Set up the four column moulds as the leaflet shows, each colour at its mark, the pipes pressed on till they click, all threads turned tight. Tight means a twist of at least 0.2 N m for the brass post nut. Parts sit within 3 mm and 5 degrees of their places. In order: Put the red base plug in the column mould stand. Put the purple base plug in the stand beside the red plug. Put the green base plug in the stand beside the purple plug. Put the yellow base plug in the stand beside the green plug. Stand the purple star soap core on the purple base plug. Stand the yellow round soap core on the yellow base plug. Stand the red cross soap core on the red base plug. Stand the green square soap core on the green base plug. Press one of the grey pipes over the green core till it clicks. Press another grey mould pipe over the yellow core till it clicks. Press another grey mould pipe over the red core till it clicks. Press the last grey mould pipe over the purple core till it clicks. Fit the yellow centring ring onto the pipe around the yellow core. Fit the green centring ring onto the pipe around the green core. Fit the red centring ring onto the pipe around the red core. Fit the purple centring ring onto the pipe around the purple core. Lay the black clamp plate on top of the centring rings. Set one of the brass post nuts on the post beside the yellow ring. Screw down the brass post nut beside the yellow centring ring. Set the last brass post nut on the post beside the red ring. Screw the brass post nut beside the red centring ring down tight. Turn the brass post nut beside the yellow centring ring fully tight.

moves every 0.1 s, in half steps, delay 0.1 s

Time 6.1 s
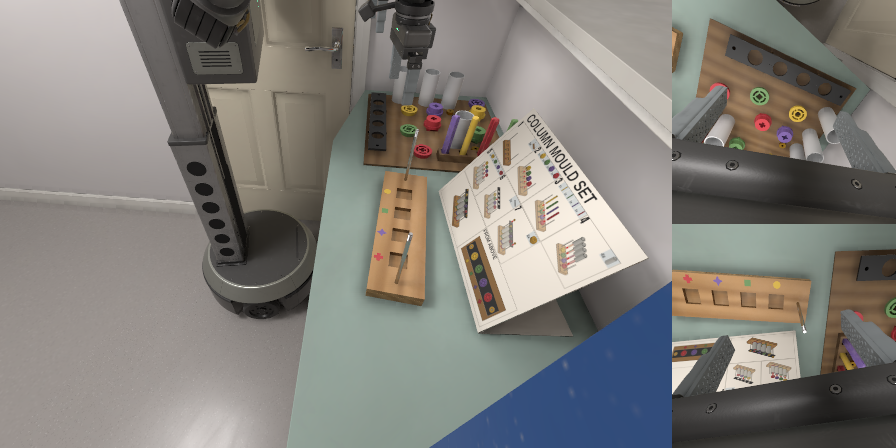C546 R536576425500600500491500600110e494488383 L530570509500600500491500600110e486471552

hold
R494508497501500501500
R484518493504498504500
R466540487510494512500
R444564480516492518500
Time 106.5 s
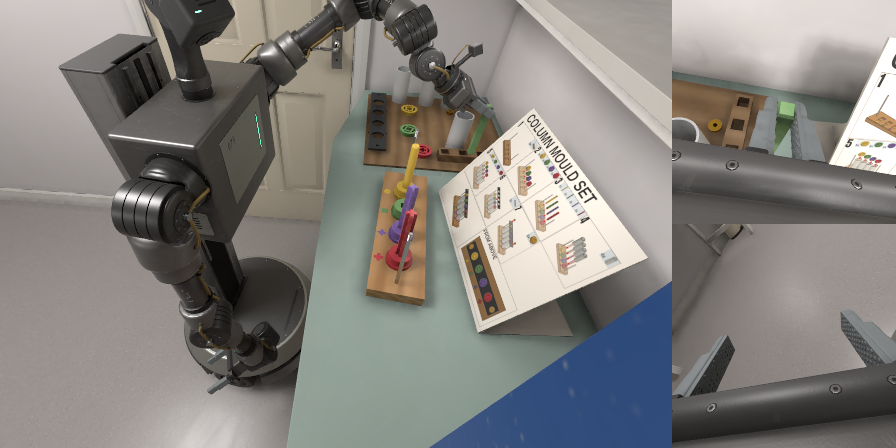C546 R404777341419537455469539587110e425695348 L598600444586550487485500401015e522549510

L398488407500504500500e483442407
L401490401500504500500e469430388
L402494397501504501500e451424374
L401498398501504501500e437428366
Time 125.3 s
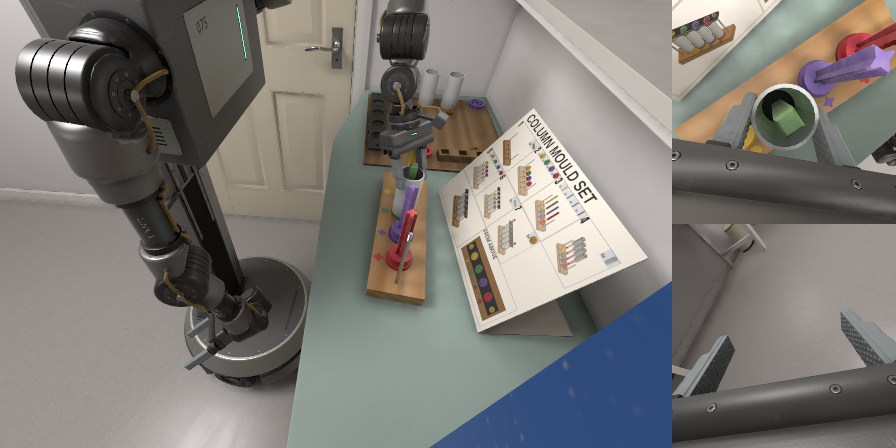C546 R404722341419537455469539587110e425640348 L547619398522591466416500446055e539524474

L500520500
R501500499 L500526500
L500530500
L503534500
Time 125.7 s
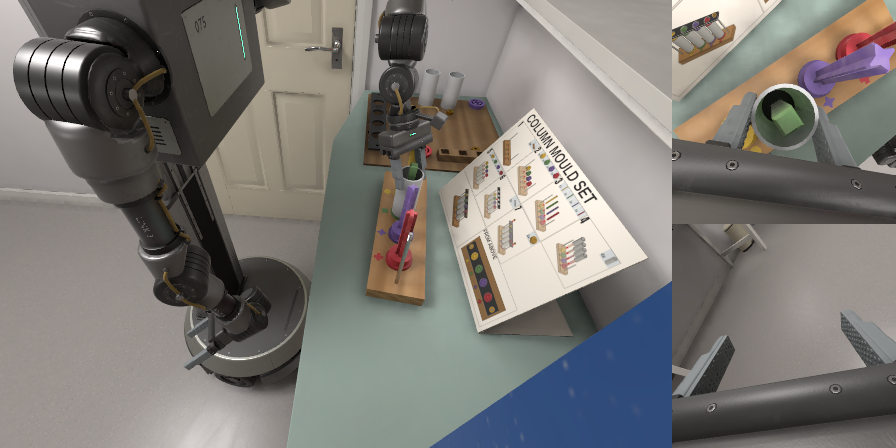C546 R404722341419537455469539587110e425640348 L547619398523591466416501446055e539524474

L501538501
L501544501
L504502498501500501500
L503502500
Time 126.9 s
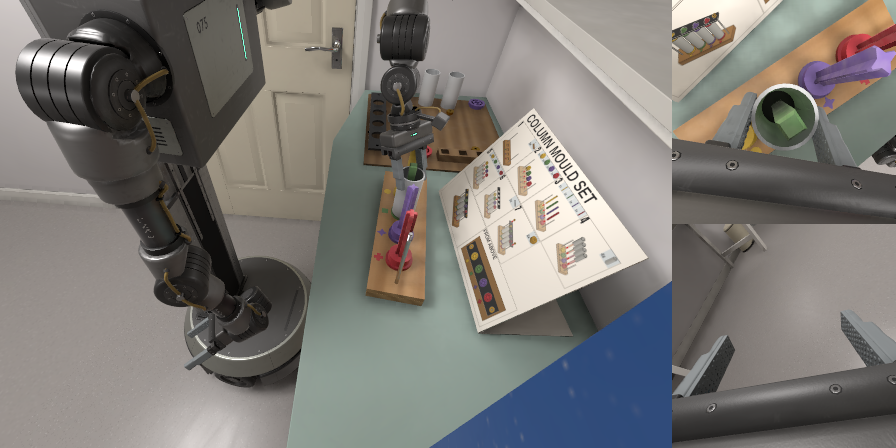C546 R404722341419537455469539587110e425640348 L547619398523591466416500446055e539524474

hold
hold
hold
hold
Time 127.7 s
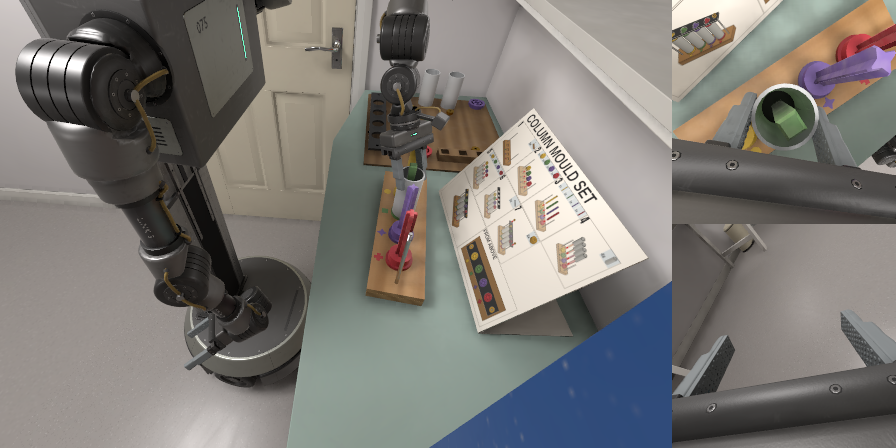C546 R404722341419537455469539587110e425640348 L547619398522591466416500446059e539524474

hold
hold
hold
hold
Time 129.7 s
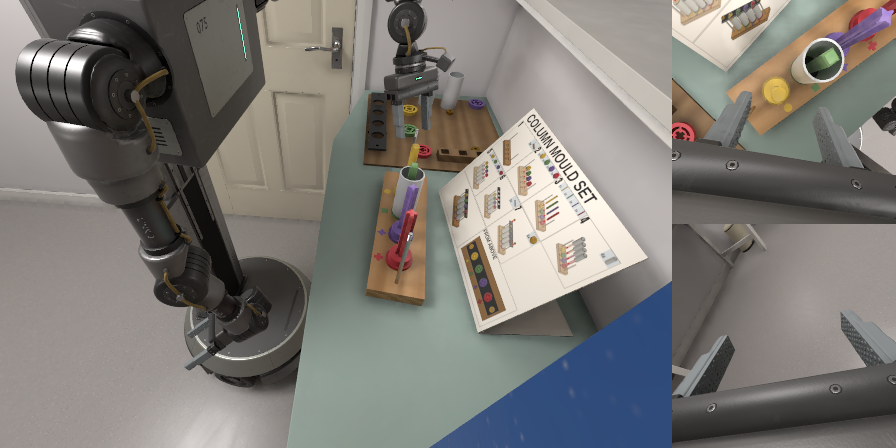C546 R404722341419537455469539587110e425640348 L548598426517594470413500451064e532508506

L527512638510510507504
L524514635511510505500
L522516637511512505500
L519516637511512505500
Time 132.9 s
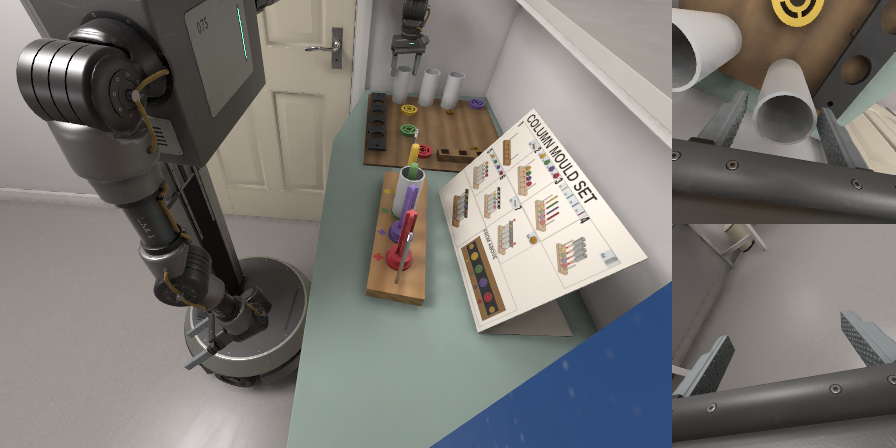C546 R404722341419537455469539587110e425640348 L567627560500600500401500485071e510535555

hold
hold
hold
L500498500500500500475
hold
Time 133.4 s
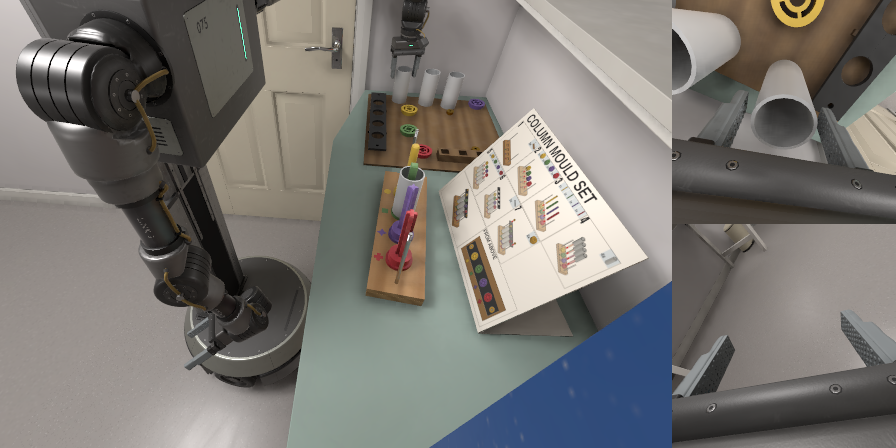C546 R404722341419537455469539587110e425640348 L567628560501600500401501485071e509536555

hold
hold
hold
L500500500
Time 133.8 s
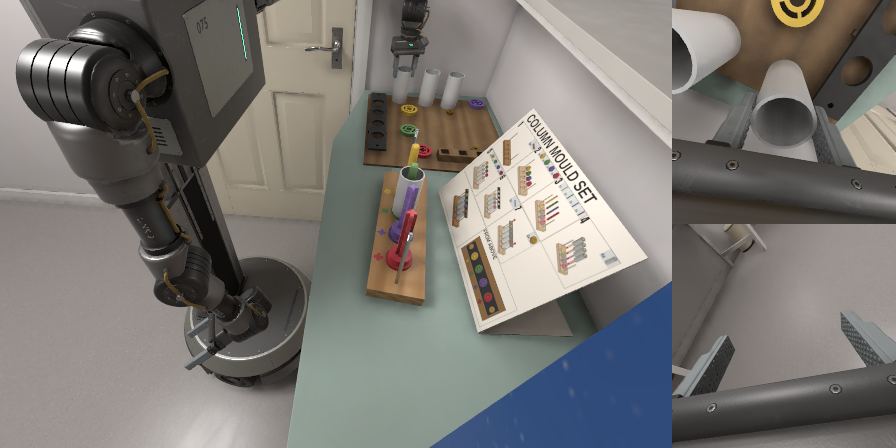C546 R404722341419537455469539587110e425640348 L567627560501600500401501485055e509535555

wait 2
L500488500
L500474494
L499460469
L497454436
L496452402501502501500
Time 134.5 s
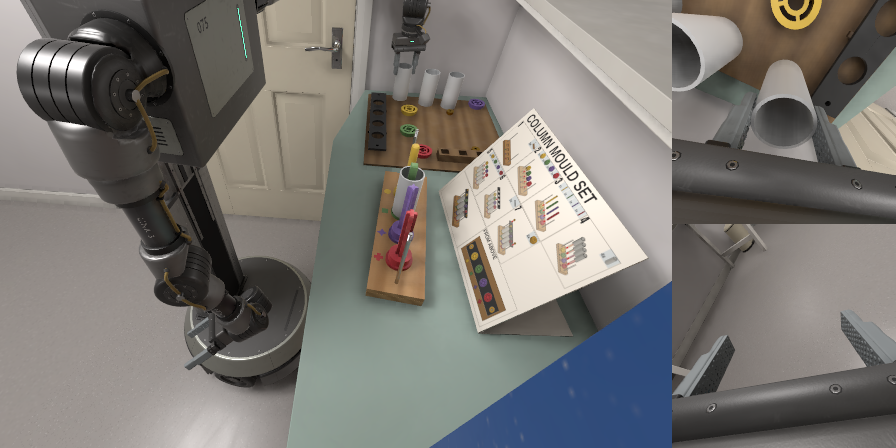C546 R404722341419537455469539587110e425640348 L567622556501600500401501485055e508532555

L495454380
L496456367500502500500
L495462366
L492460366499502501500
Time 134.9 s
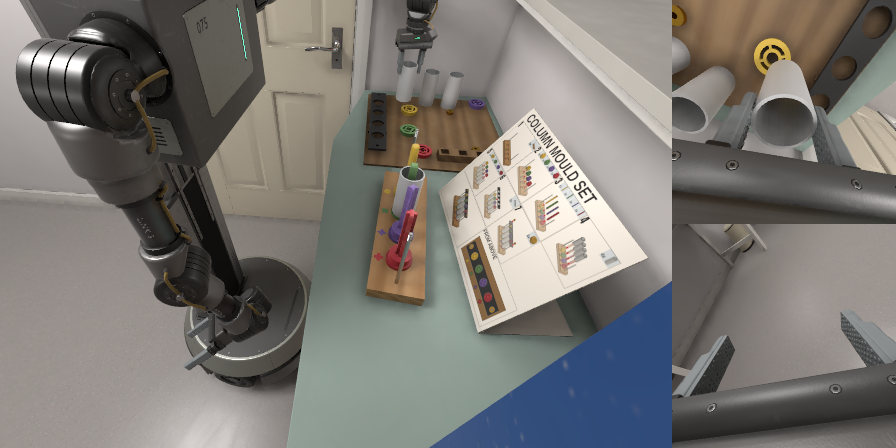C546 R404722341419537455469539587110e425640348 L566613532501600501401501486055e512527551

L490458364499504501500e535458451
L488452367e534442441
L484448369499502501500e532442437
L479444373499502501500e528442433
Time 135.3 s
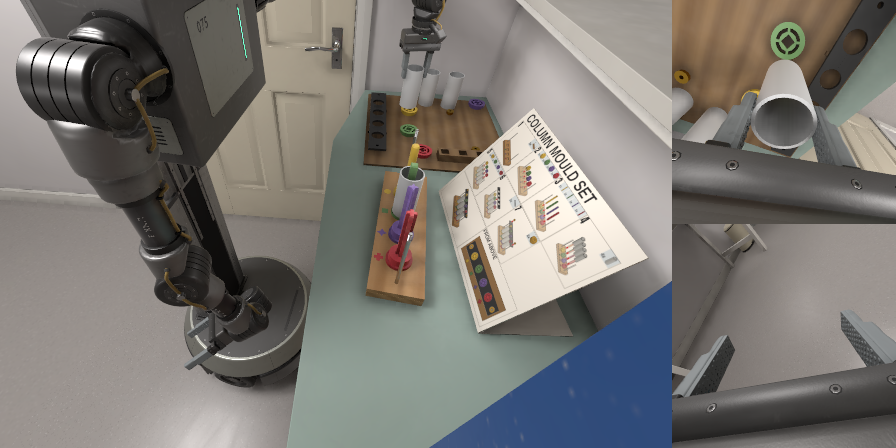C546 R404722341419537455469539587110e425640348 L564604505501600501401501488055e519517539

L478442375499504499500e525440427
L477438376499504499500e522442424
L474436376499504501500e516434416
L474436376e510434411
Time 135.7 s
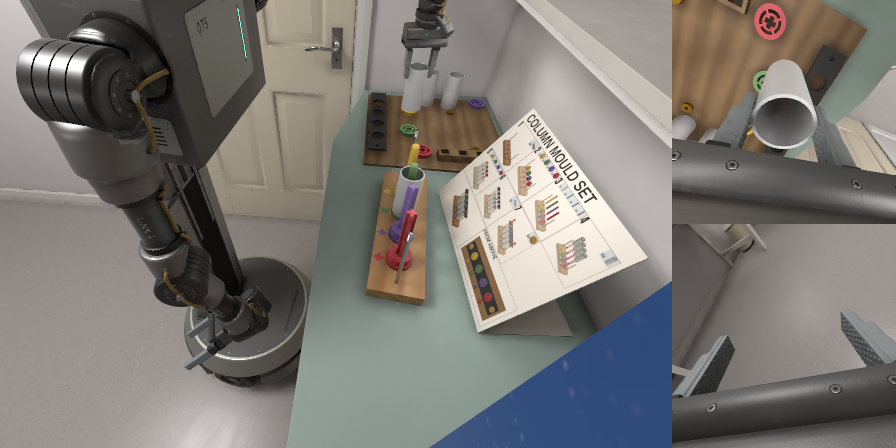C546 R404722341419537455469539587110e425640348 L559592480501600501400501491055e523505524

L474438376500502500500e509442406
L474442376500502500500e509456406
L477448373499504501500e508464401
L481460369e507472394
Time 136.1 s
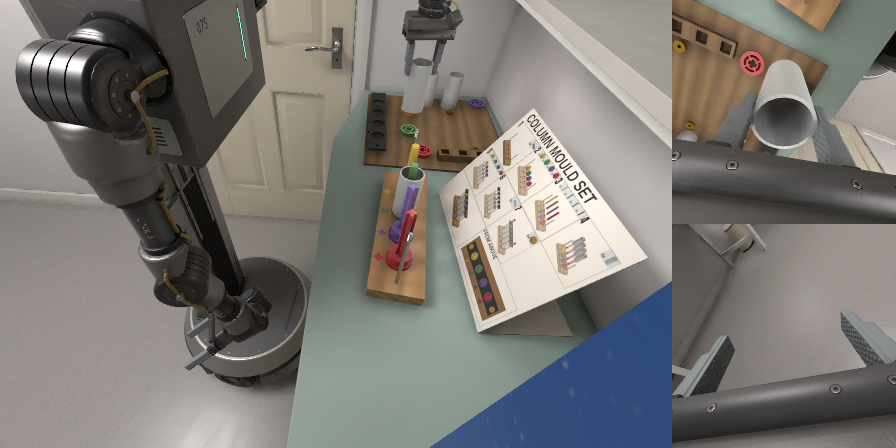C546 R404722341419537455469539587110e425640348 L554580454500600501400500492055e525494504

L485474367499502499500e500468384
L486494369499502499500e498480380
L490510380
L493526411500502500500
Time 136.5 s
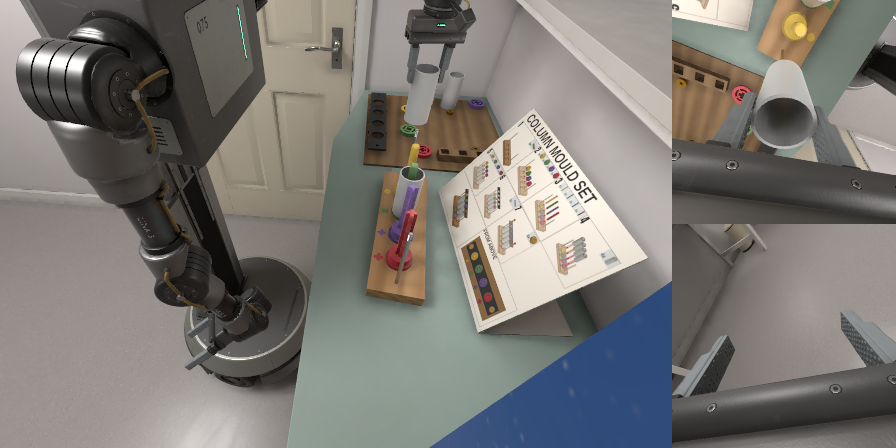C546 R404722341419537455469539587110e425640348 L550576427500600501400500494055e525491480

L498536446
L501558476
L501576496
L499588501
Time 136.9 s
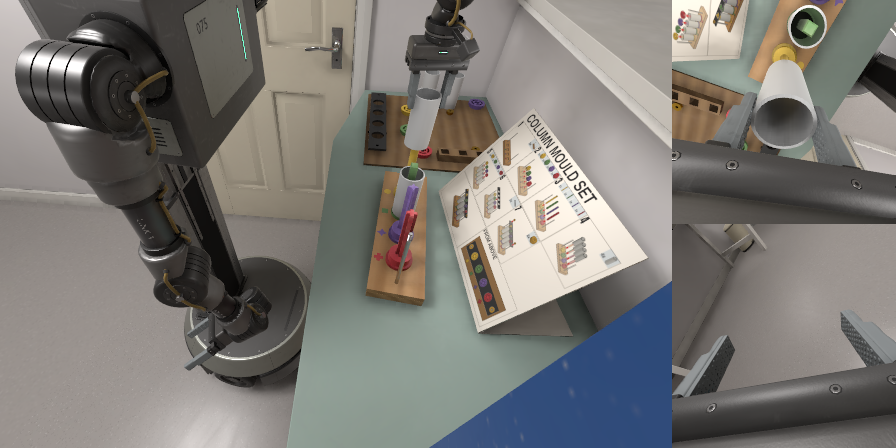C546 R404722341419537455469539587110e425640348 L550585417500600501400500495055e529498472

L500592503
L500594500
L499588501
L499568501
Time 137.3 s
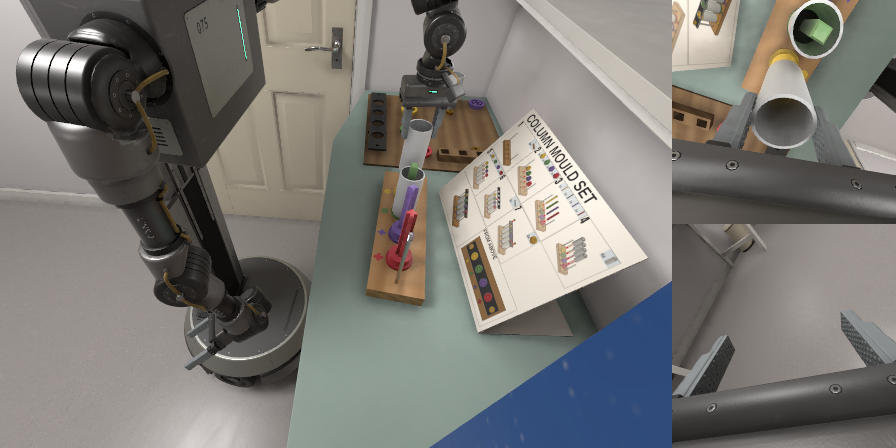C546 R404722341419537455469539587110e425640348 L550607417500600501400500495055e535510471

L499546501
L500522500
hold
hold
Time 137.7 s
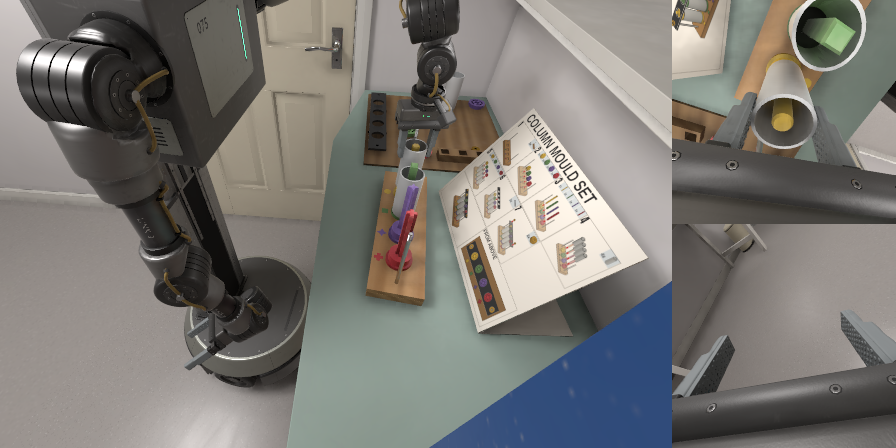C546 R404722341419537455469539587110e425640348 L550613417500600501400500495055e536515470

hold
L500500500
L501504501
L503510500497500500500
L501510499
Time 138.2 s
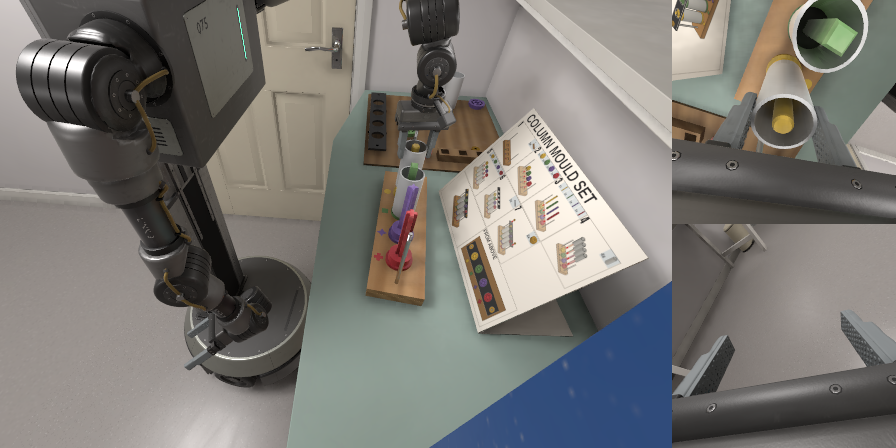C546 R404722341419537455469539587110e425640348 L550614417500600500400500495055e537516471

L500510500
L499510501
L499512501
L500512500
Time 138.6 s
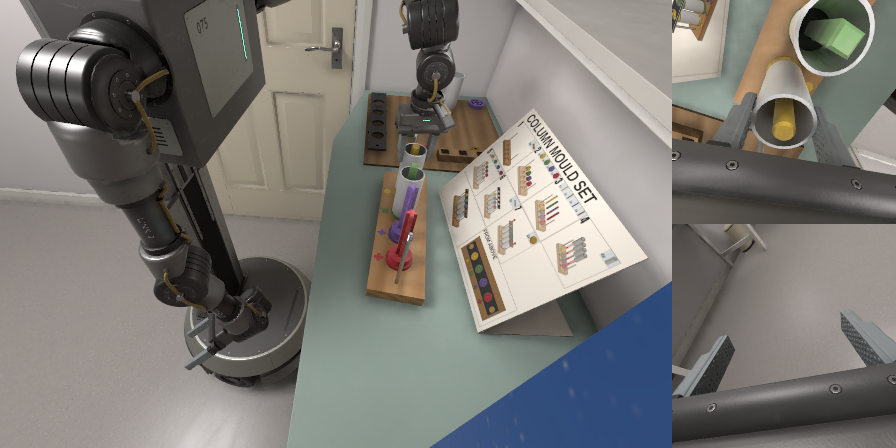C546 R404722341419537455469539587110e425640348 L550616417500600499400500495055e537517471

L500510500
L500510500
L500510500
L500512500
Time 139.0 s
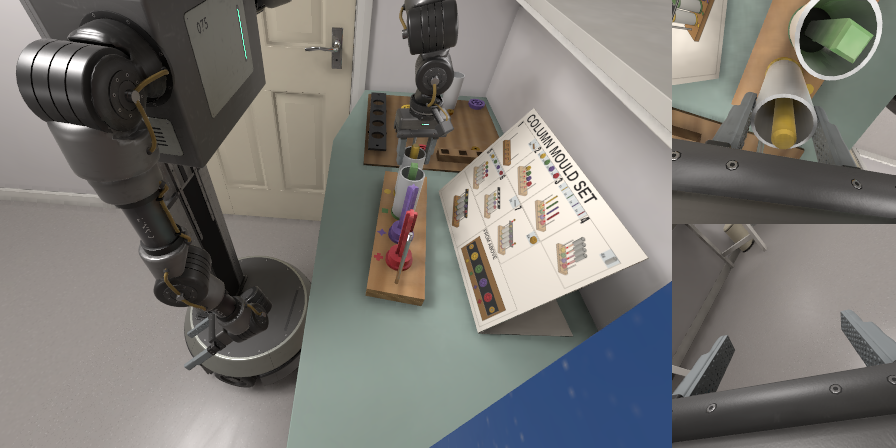C546 R404722341419537455469539587110e425640348 L550619417500600499400500495055e538519470

L500512500
L500514500
L500518500
L500524500
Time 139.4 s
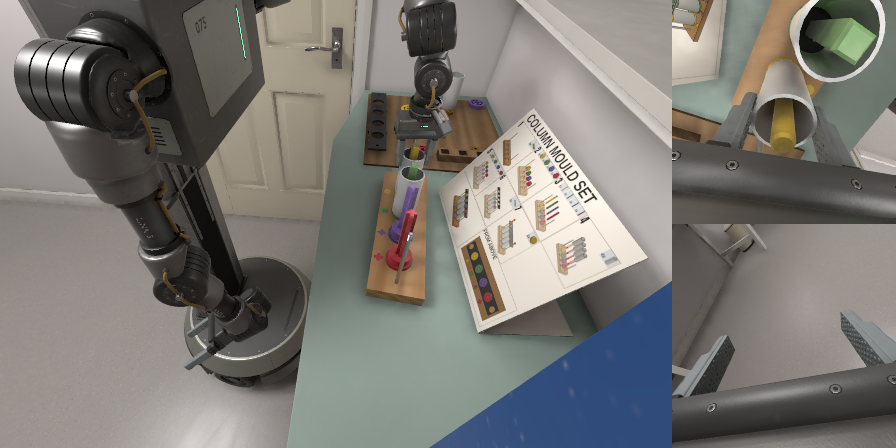C546 R404722341419537455469539587110e425640348 L550619417501600500400501495055e538520470

L500528500
L501532501
L501536501
L501540501
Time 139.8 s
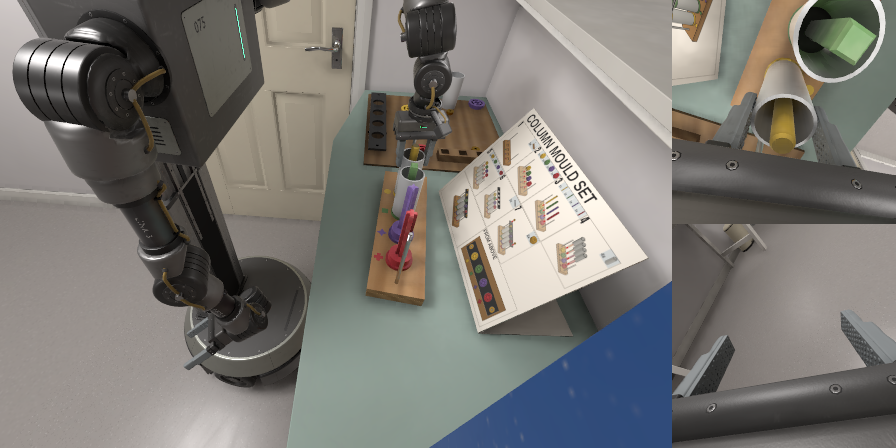C546 R403722341419537455469539587110e425640348 L550619417501600499400501495055e538520470

L506504500
L503502500
L503502500
hold
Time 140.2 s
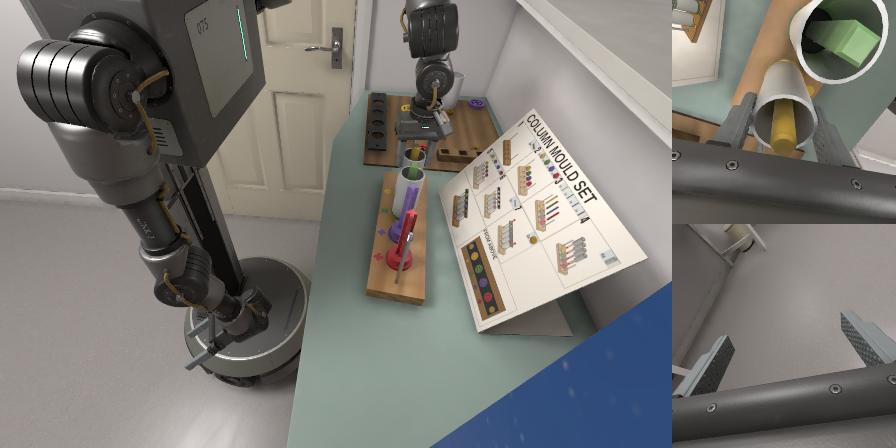C546 R404722341419537455469539587110e425640348 L550619417500600499400500495055e538520470

hold
hold
hold
L500500500
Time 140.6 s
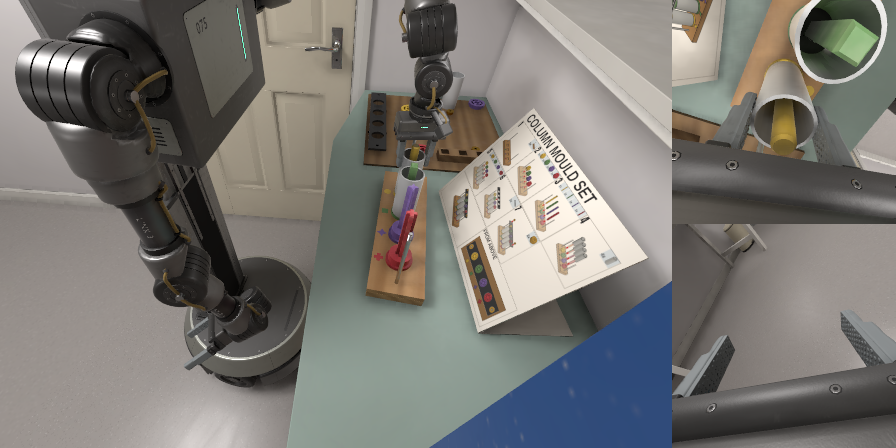C546 R404722341419537455469539587110e425640348 L550619417500600499400500495055e538520470

L500500500
hold
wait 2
L500500500500500500510
L500500500500500500509
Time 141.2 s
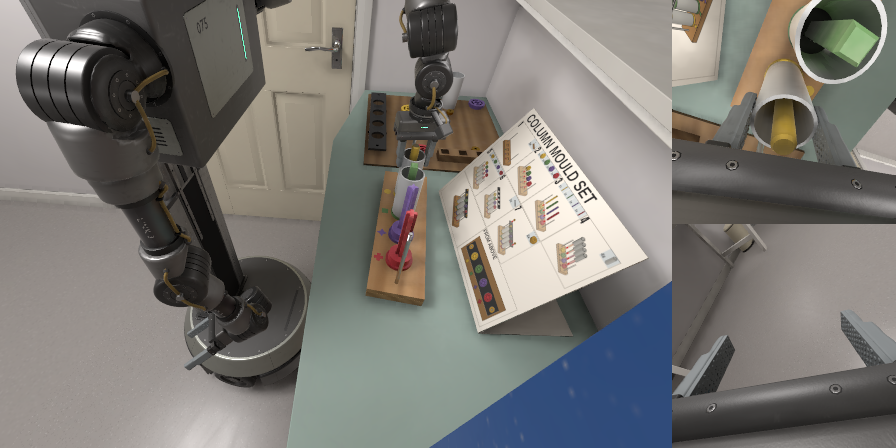C546 R404722341419537455469539587110e425640348 L550619417500600499400500495055e538520470

hold
hold
hold
hold
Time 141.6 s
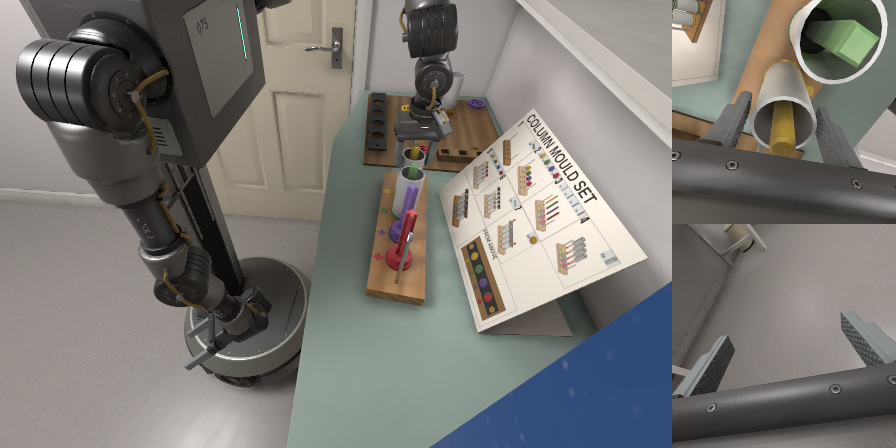C546 R404722341419537455469539587110e425640348 L550619417500600499400500495064e538520470

hold
hold
hold
L500486500501500499500
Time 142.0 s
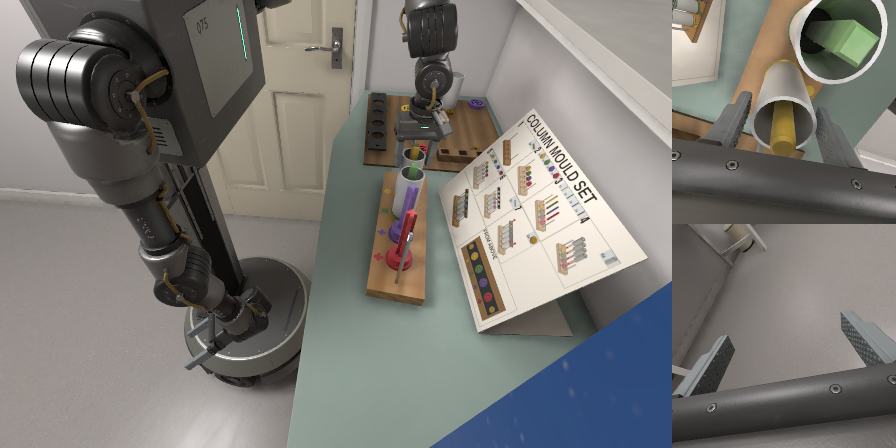C546 R404722341419537455469539587110e425640348 L550619417500600499400500495064e538520470

L499470501503500500500
L499452501
L499446504500498500500
L504450525499494499500
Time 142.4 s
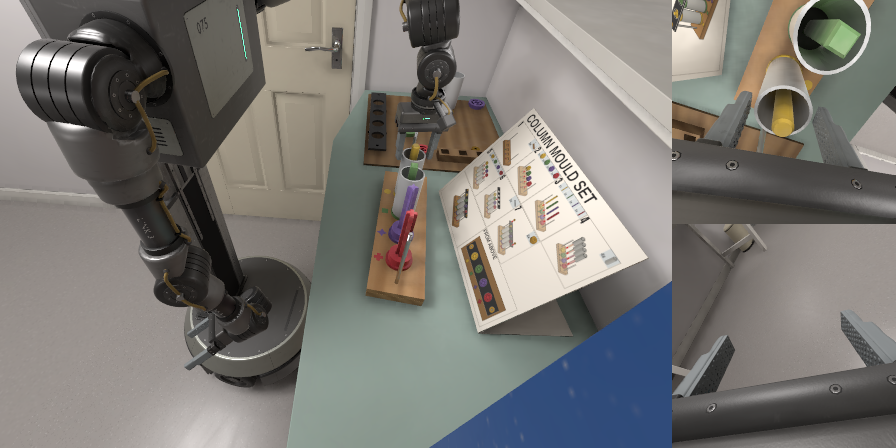C546 R404722341419537455469539587110e425640348 L550611417501600500400501494064e536514471

L506464552497488500500
L512476586493480499500
L519482614489472497500
L523488629486466498500
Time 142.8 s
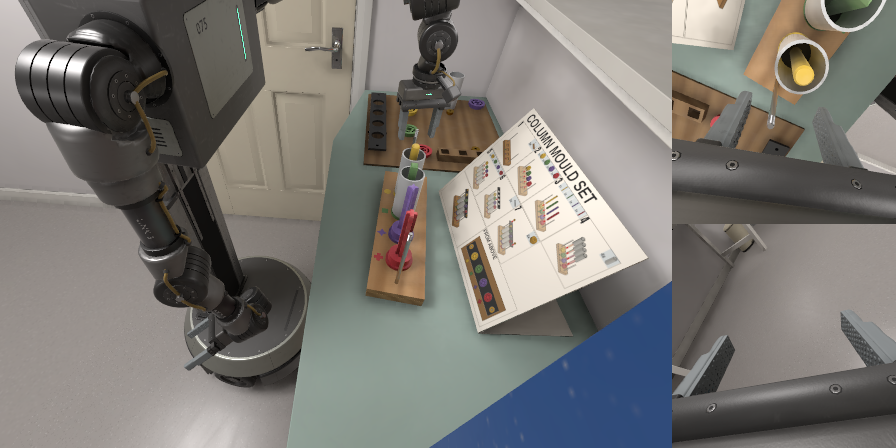C546 R404722341419537455469539587110e425640348 L553605436503600495402501478064e536511490

L532494632486460498503e475508649
L546502626486456495500e468516635
L560510620484452493503e465526624
L574518614484450491500
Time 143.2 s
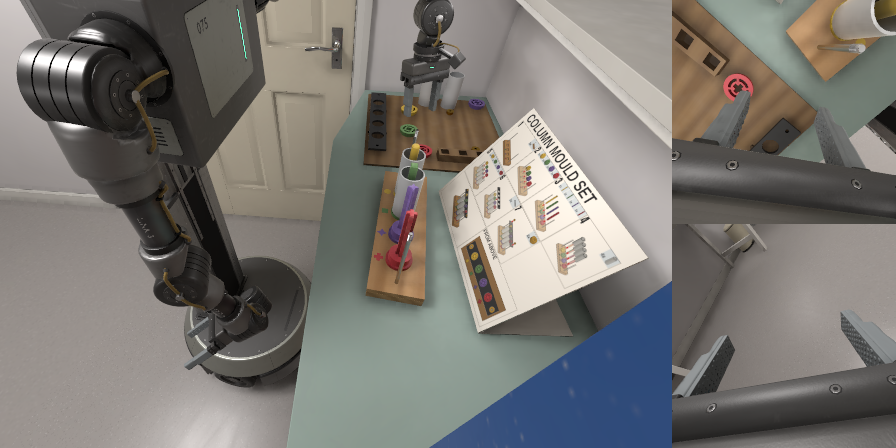C546 R404722341419537455469539587110e425640348 L563606462510598485414501448068e530514519

L584524609486448489500
L587524609485446486500
L585520611487444485503
L581516615488444483500
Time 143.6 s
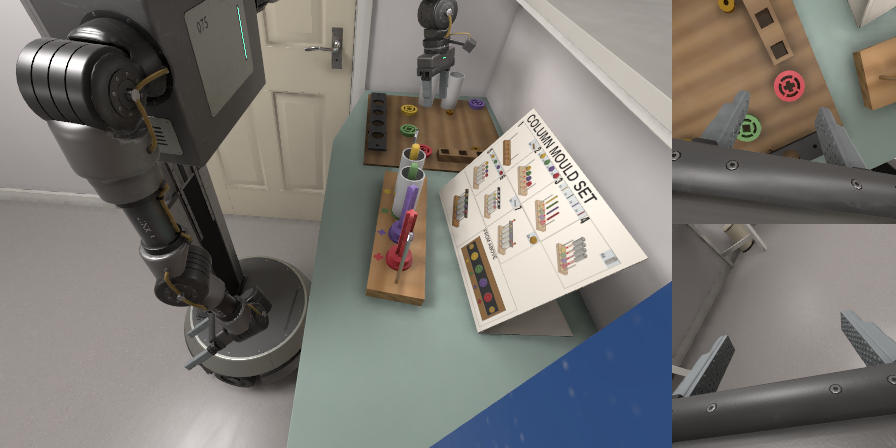C546 R404722341419537455469539587110e425640348 L579610482523596482437500423071e523523536

L576510618490446482500e466528553
L571508622491448480500e466522548
L570506627494448480500e469526542
L567504627495450482500e477542536
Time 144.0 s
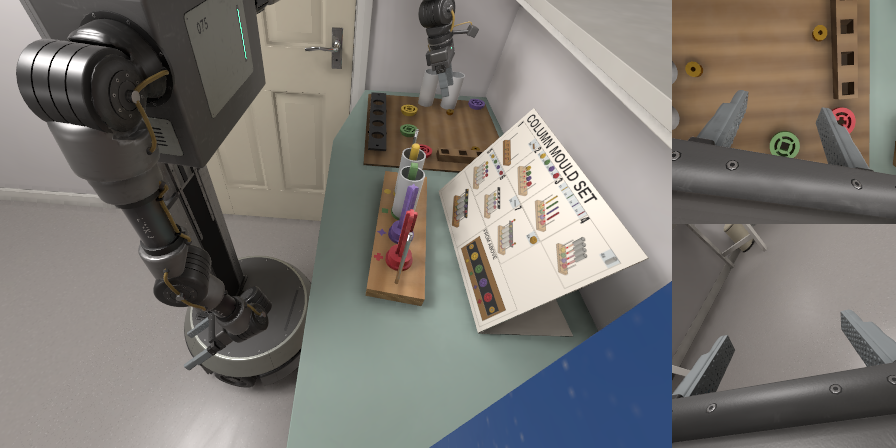C546 R404722341419537455469539587110e425640348 L594612507540591487469500405071e516529547

L565504630497452480500e480540530
L563506631498456482500
L560506628501460484500
L556508619501466487500
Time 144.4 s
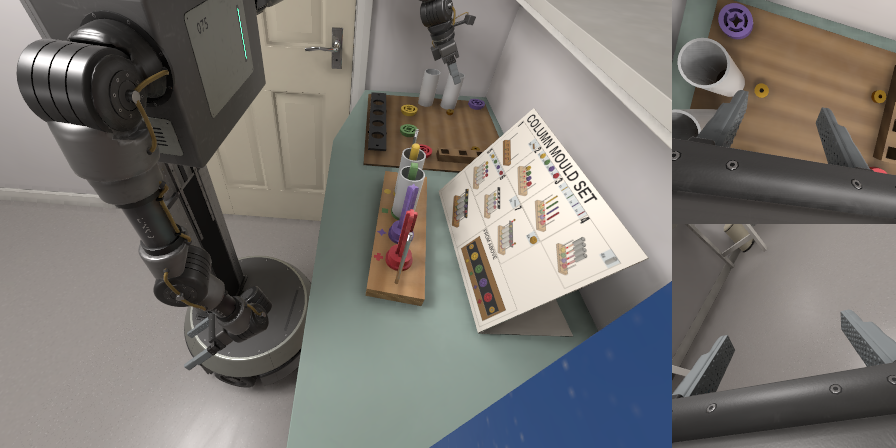C546 R404722341419537455469539587110e425640348 L608614537553585502504500400071e514536551

L550512602503474489500
L537514571503484491500
L524512539501490496500
L512506517500496497500
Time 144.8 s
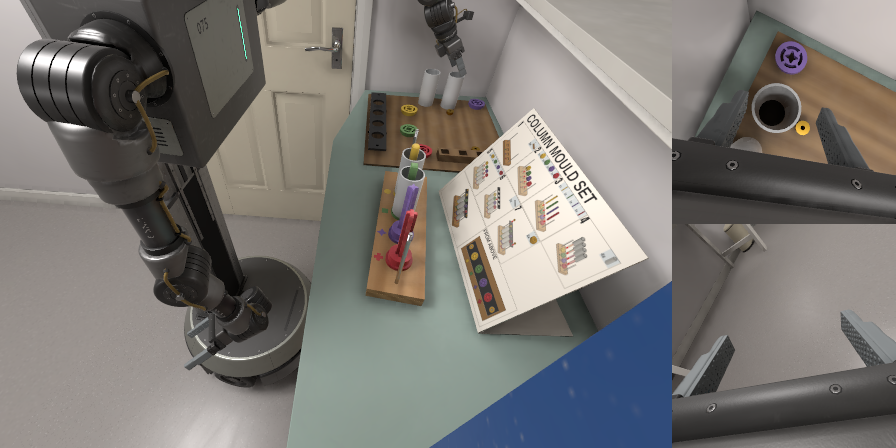C546 R404722341419537455469539587110e425640348 L614616551556582509515500401071e516540549

hold
hold
hold
hold
hold
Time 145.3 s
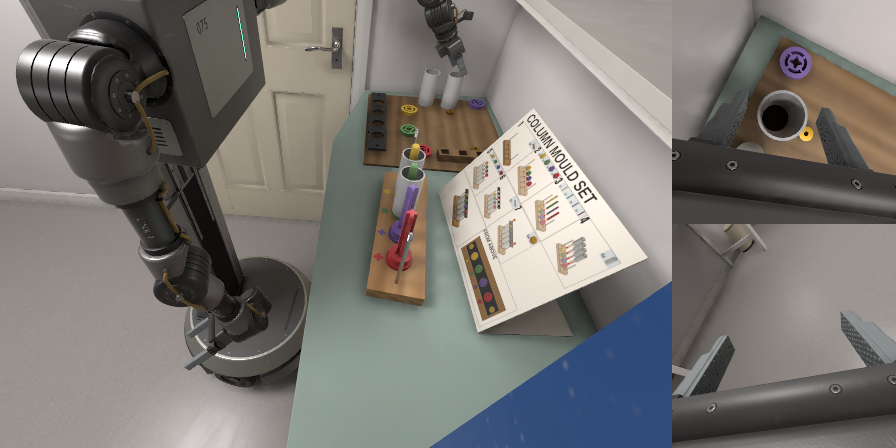C546 R404722341419537455469539587110e425640348 L615616551557582509515500401071e516540549

L500500497
L501500496
hold
hold
hold
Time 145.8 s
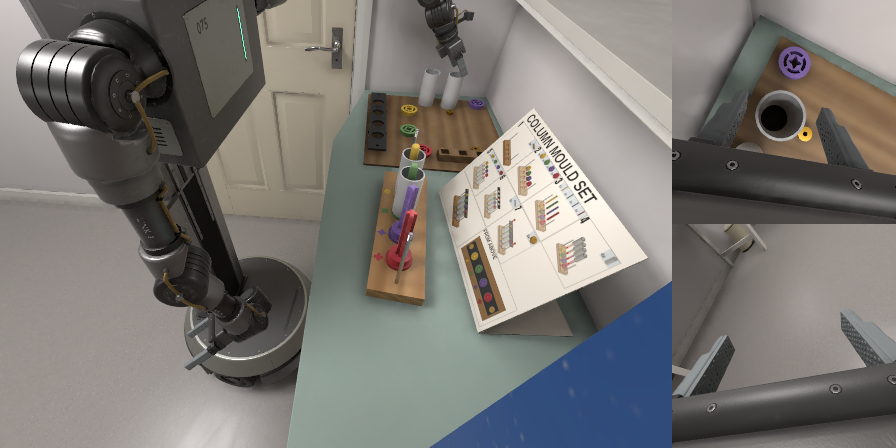C546 R404722341419537455469539587110e425640348 L615617550557582509515500401071e516541549

L500510500
L501522499
L503536500
L503544500
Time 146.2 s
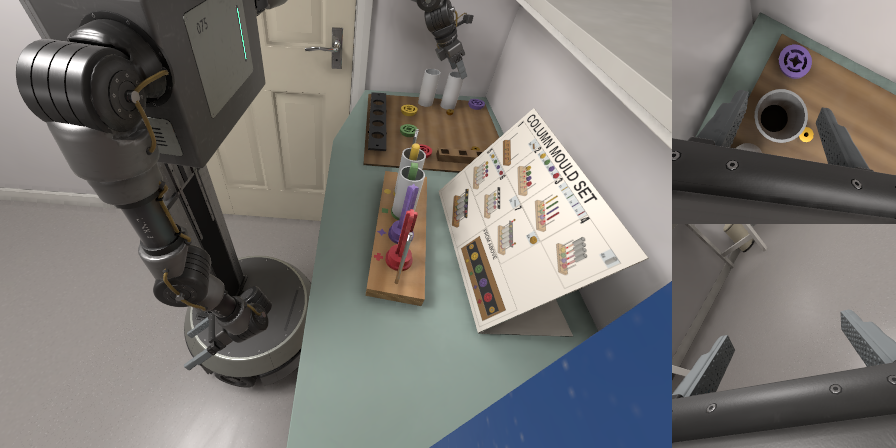C546 R404722341419537455469539587110e425640348 L615620550557582509515500401071e517543548

L501540499
L499526499
L499512499
hold
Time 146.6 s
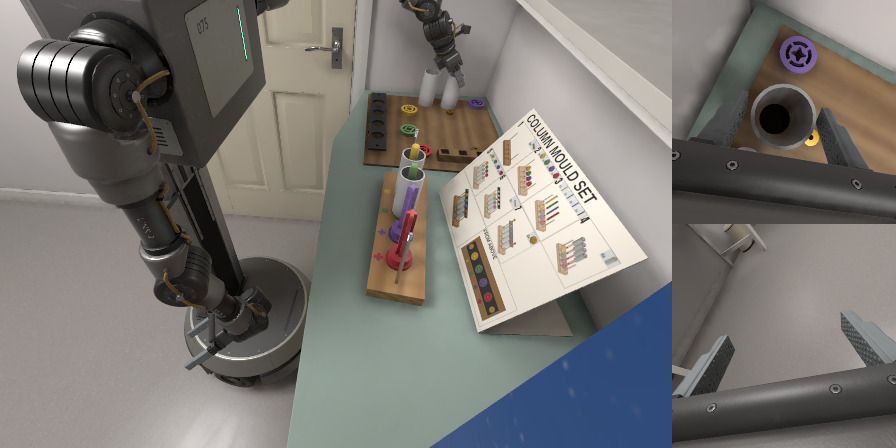C546 R404722341419537455469539587110e425640348 L615627550557582509515500401071e518546547

L500500500
L500500500500500500475
hold
L500500500
hold
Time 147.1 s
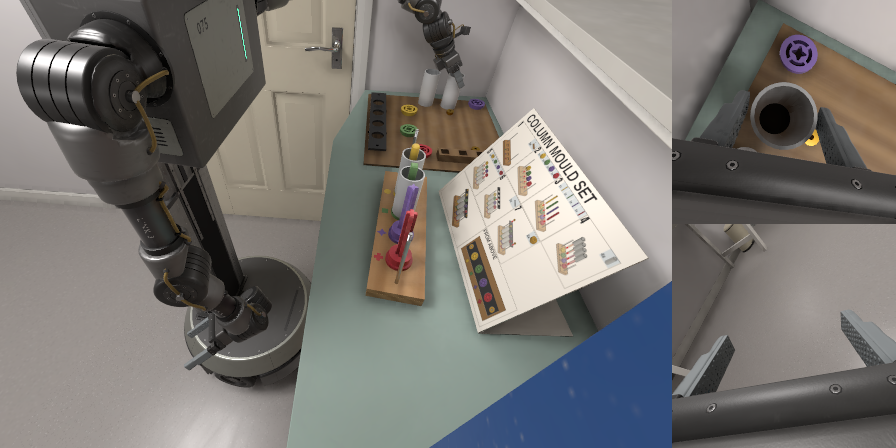C546 R404722341419537455469539587110e425640348 L615627550557582509515500401055e518546547

hold
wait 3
L499486499
L497474494
L489460473500502500500e492470509
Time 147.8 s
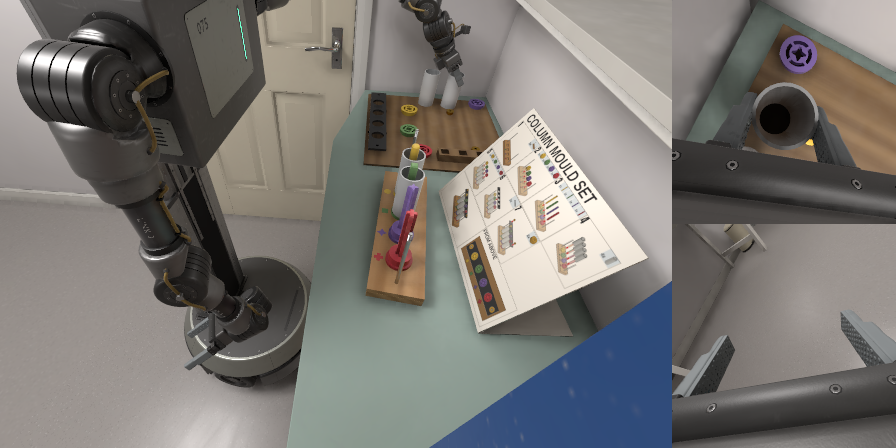C546 R404722341419537455469539587110e425640348 L615625550557582509515500401054e518545548

L479454444500504500500e485462513
L465450412500508500500
L456450389500512500500
L453452378500514500500
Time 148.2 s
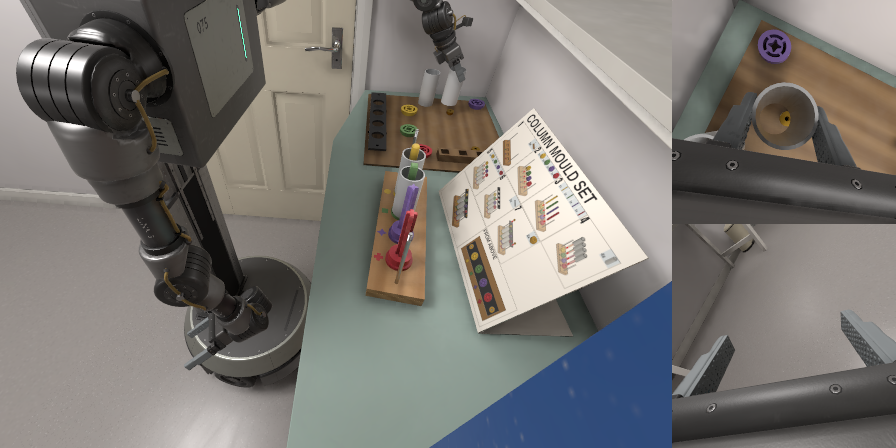C546 R404722341419537455469539587110e425640348 L608614531558582505509500400054e514538551

L451456374500514500500
L450460373499516501500e511470486
L450460370499516501500e516466477
L451460371500518500500e523470470
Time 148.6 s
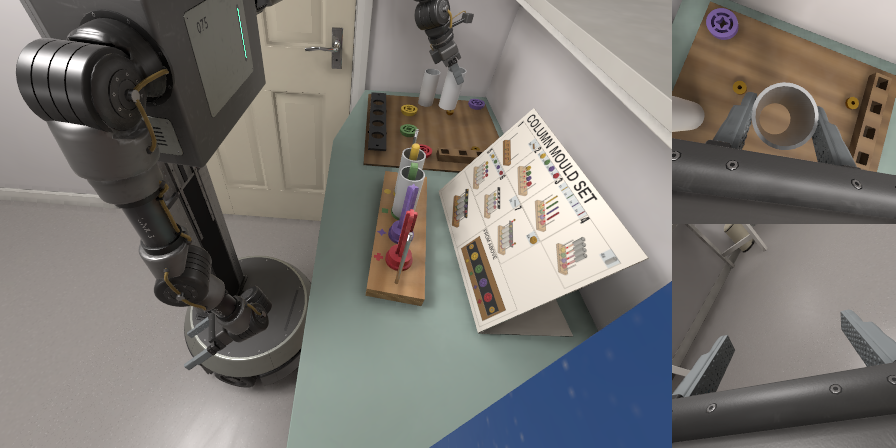C546 R404722341419537455469539587110e425640348 L599606509558582500500500400054e515532549

L451460371500518500500e526470464
L454458371499520501500e531462452
L454458371500520503500
L455458370501520501500
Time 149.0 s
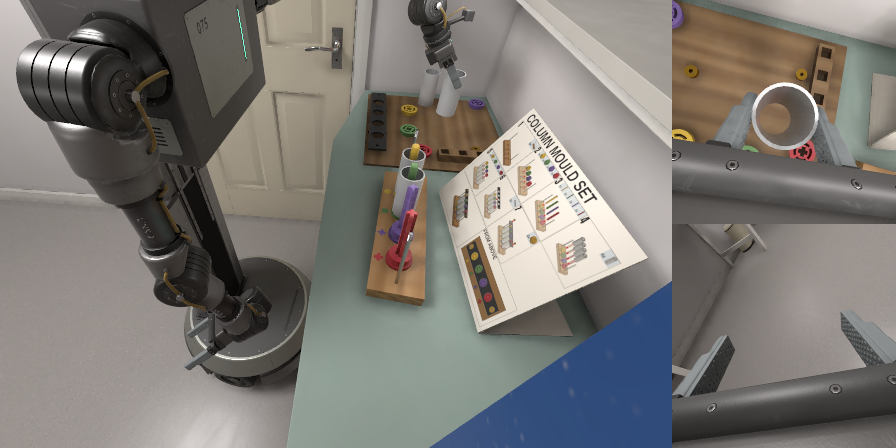C546 R404722341419537455469539587110e425640348 L589598483557582492486500401054e521525540

L455456370500520500500
L455456370500522500500e533456424
L457454371500522500500e529452417
L458454370500522500500e526452412
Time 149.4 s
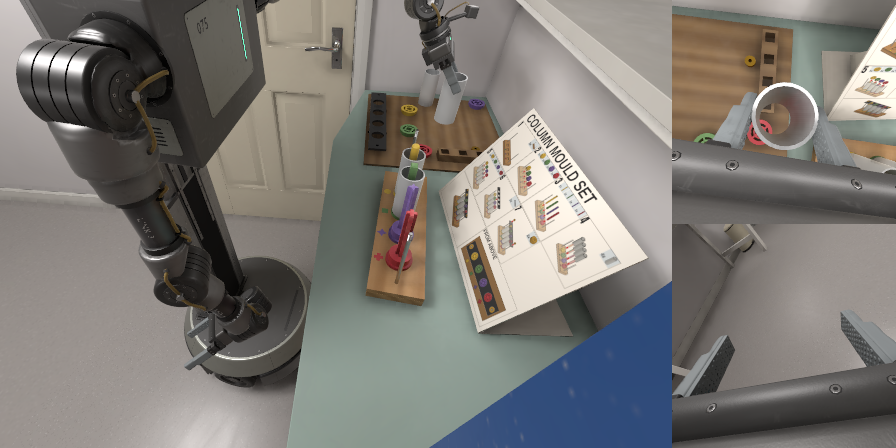C546 R404722341419537455469539587110e425640348 L580589456556582484472501404054e528516524

L460456371499520501500e521456407
L457456371499520501500
L455460370500520500500
L454464371500520500500
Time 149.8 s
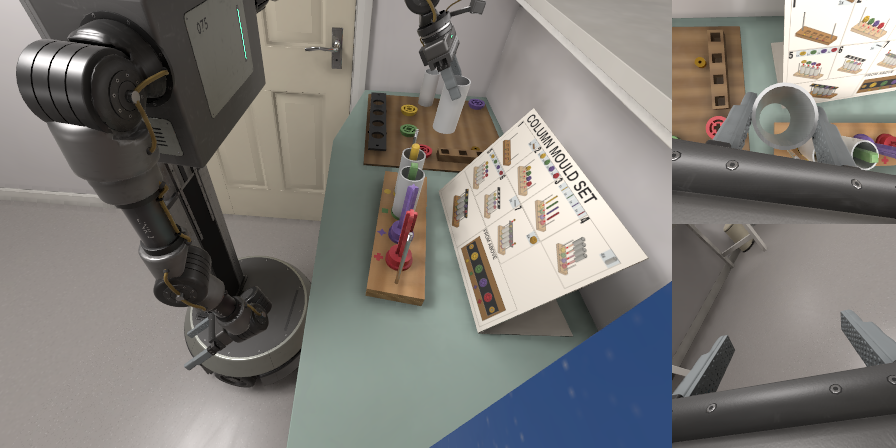C546 R404722341419537455469539587110e425640348 L571580430552582477459500409054e532507504

L454470371500520500500e504470397
L451476368500520500500e498472394
L450480370499518499500e493478388
L444486370499516499500
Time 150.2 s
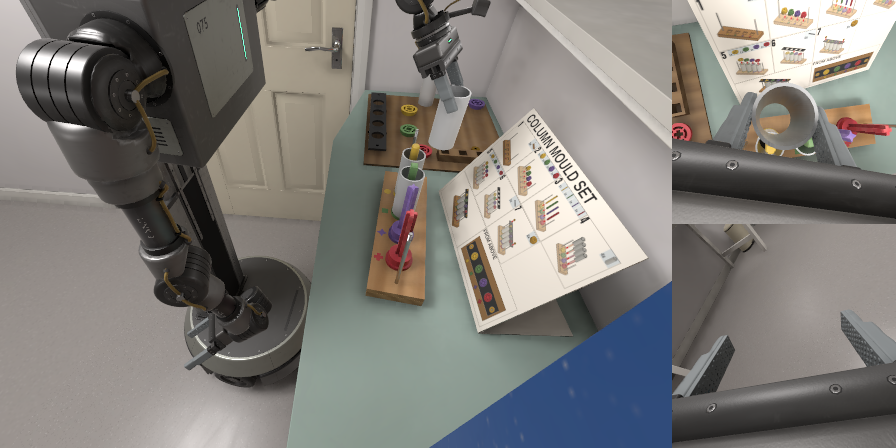C546 R404722341419537455469539587110e425640348 L561575403549582470447501415054e532502482

L441494370500516500500
L440502372500516500500
L441506373499514501500
L446510383497512500500
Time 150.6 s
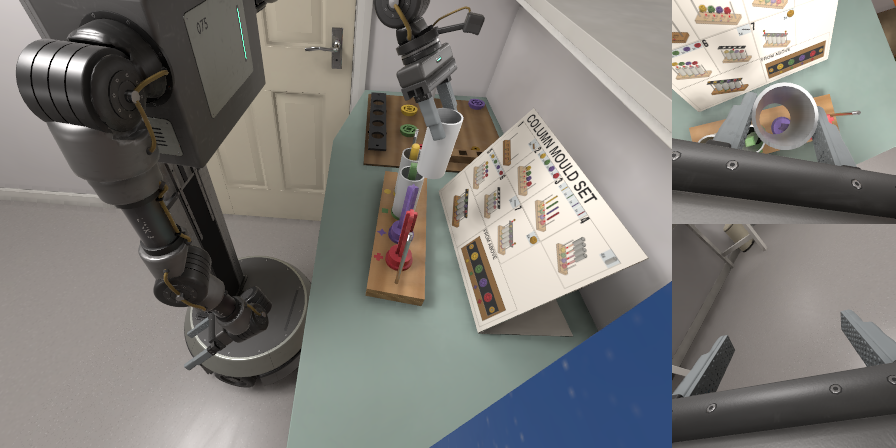C546 R404722341419537455469539587110e425640348 L549575377545582465438501421054e528502459

L452514397499510499500e469510405
L465522429
L479530458500504500500
L491550483
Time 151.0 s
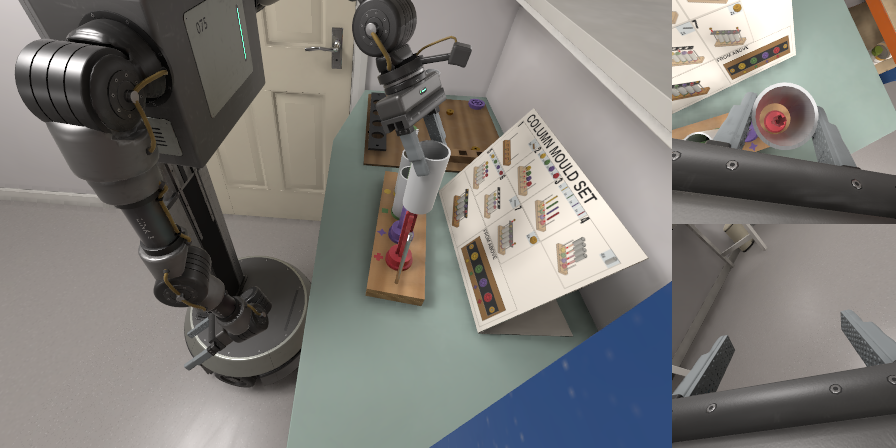C546 R404722341419537455469539587110e425640348 L541580361544582463434501425054e523505443

L500570497
L503586503
L501594501
L497594500
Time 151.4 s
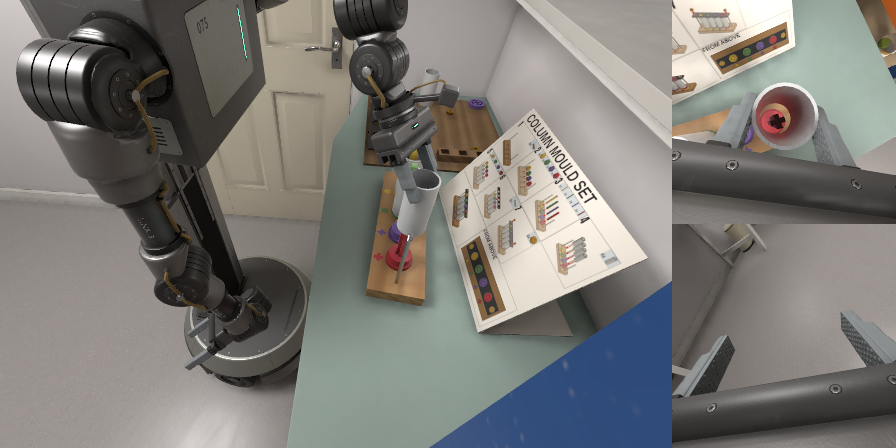C546 R404722341419537455469539587110e425640348 L541596360543582462434500425054e527516440

L499590501
L499570501e507544490
L500546503
L500522500
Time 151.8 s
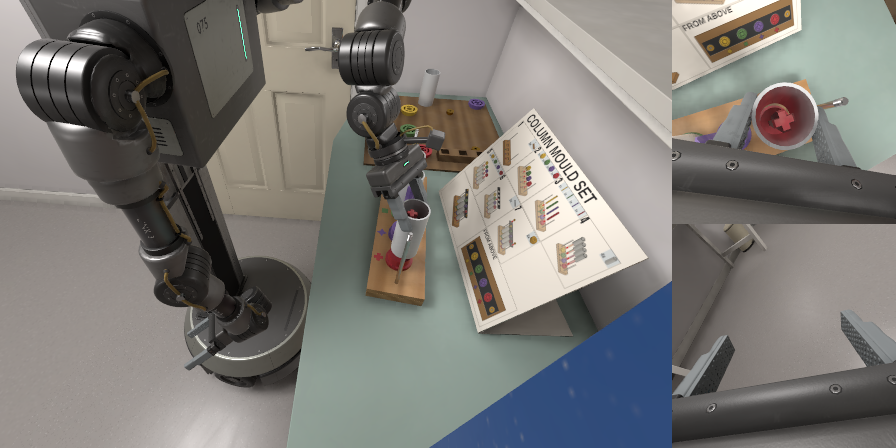C546 R404722341419537455469539587110e425640348 L541611360543582462434500425054e528526438

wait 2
L499498501
hold
L499500501
L496502502
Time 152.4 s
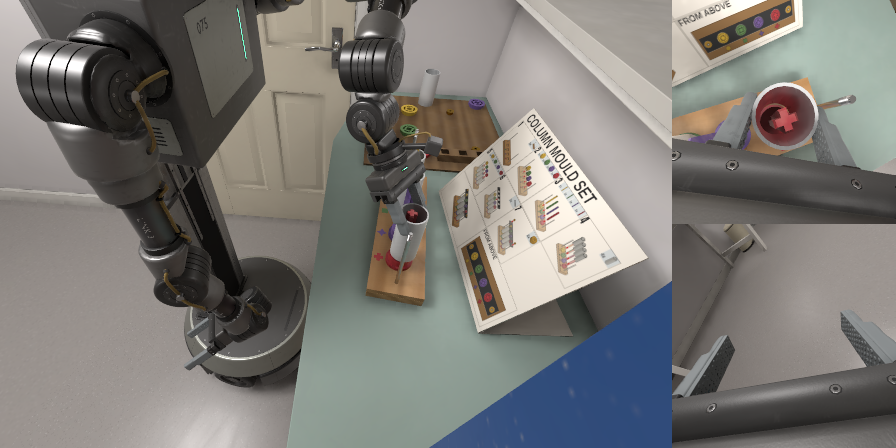C546 R404722341419537455469539587110e425640348 L541612360543582462434500425054e528527438

L494504503
L493506504
L496508504
L499508501
